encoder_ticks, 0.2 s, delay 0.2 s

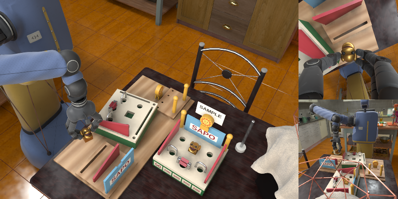R joints 127 47 -122 123 -73 18 -76, 640 -269 137, 1 0 -100, -52 -85 0, 40, tips 0 -32 177, 15 30 178, -15 31 178. Torso joints 563. Base. Camera 1229 -756 1139, -34 58 -74, 84 54 3
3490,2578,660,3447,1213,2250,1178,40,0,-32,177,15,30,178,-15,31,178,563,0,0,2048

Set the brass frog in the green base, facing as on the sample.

3494,2551,682,3430,1204,2275,1383,25,0,-19,173,15,19,175,-15,20,175,564,0,0,2048
